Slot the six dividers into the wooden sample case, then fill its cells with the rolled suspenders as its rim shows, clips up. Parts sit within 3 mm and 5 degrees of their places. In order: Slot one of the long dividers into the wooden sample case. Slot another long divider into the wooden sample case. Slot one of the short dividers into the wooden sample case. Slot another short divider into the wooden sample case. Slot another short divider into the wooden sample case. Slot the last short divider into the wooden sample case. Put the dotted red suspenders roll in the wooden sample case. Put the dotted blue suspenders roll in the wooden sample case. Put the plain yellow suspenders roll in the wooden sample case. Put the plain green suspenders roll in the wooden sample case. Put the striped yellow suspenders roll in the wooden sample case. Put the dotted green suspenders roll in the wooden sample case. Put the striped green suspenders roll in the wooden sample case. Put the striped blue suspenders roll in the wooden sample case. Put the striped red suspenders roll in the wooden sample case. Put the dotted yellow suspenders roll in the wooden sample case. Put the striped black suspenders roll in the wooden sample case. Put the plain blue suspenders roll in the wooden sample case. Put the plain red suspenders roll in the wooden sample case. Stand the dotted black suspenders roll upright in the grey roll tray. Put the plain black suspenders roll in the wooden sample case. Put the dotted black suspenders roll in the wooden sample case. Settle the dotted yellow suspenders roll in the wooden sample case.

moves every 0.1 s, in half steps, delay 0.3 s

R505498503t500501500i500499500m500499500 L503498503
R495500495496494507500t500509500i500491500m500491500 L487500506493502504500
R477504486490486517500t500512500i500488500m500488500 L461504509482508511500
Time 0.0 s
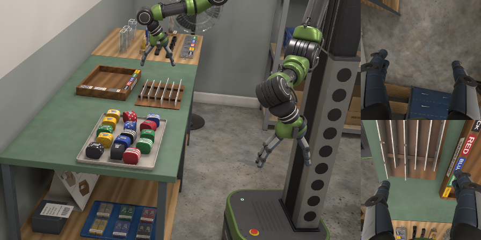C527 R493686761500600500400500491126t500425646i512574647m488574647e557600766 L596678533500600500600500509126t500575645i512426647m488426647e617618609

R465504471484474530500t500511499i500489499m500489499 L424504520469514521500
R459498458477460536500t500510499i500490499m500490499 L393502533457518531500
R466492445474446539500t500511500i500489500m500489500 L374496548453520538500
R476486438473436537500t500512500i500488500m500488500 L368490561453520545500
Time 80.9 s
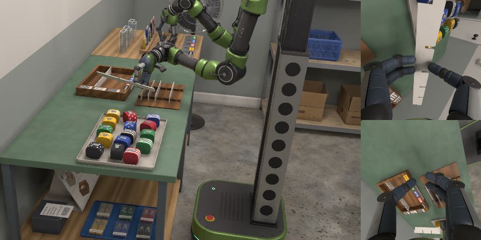C527 R500666790487599507587514453018t500482646i512517647m488517647e590666788 L473687691457564436476424440022t500521629i512483630m488483631e573665688

R502464418500476500500 L537450527472526527500
R506460405500472500500 L537452529472526527500
R511458401500470500500 L540456530473528529500
R516458402500470500500 L541460534475528528500
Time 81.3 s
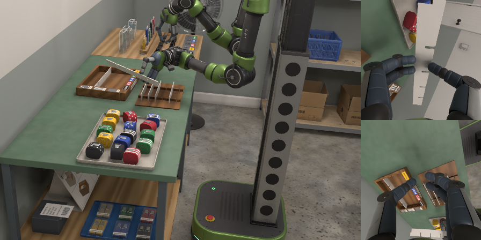C527 R500664785487599506589514457018t500482646i512517647m488517647e588665787 L479679694440544433483411457022t500521629i512483630m488483631e581666683

R521458405498470501500 L542464538475530528500
R525460405498470501500 L545466539477530527500
R529460406498470501500 L547472541476532526500
R536460407500470500500 L550478544478532525500
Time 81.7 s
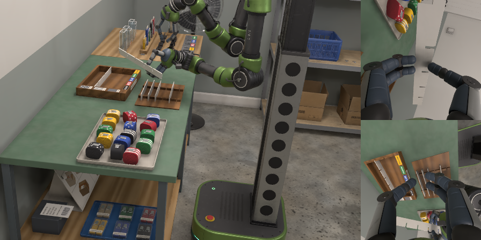C527 R501657769486599505595515473018t500482646i512517647m488517647e583664783 L485671699424523439492404474022t500521629i512483630m488483631e588666676

R540458407500470500500 L553482545478534525500
R545460410500470500500 L554488545479534527500
R546460414498470501500 L559494546478536525500
R542468430498474499500 L561502545480536524500
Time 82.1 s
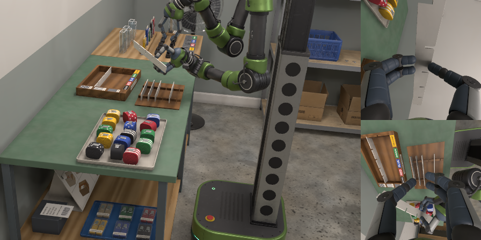C527 R505650752485599502598515490018t500482646i512517647m488517647e579663777 L492665707412503452504401488022t500521629i512483630m488483631e593665669

R535476446498480499500 L561506545481534522500
R520500467 L552512537485528519500
R504522484500494500500 L539516528487520514500
R495540495 L526516518493514510500
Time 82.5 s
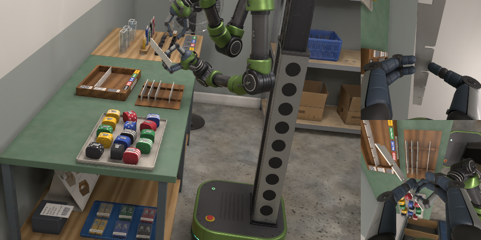C527 R512643738485599499599515507018t500482646i512517647m488517647e577661770 L501664715405484472517401498022t500521629i512483630m488483631e596664662

R490544501 L515512510
R490542501 L508506506499504502500
R492538500
R496528499
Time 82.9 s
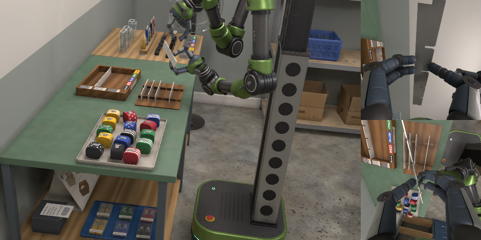C527 R513646733485599499598515513018t500482646i512517647m488517647e578662770 L509666720404474487526403502022t500521629i512483630m488483631e597663659

R498518501
hold
R501504502
hold
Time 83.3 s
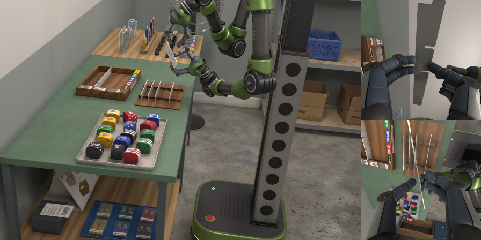C527 R512652733486599499598515513018t500482646i512517647m488517647e582663774 L509667721404473489527404503022t500521629i512483630m488483631e597663659

hold
hold
hold
hold
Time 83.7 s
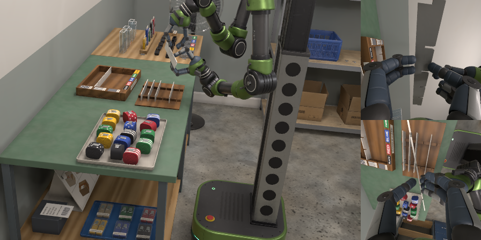C527 R511654733485599499598515513018t500482646i512517647m488517647e582663774 L509667721404473489527404503022t500521629i512483630m488483631e597663659

hold
R503498503 L502498501
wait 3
R496512499500494500500
R489524499501488498500
R487534498501488498500
R489536499
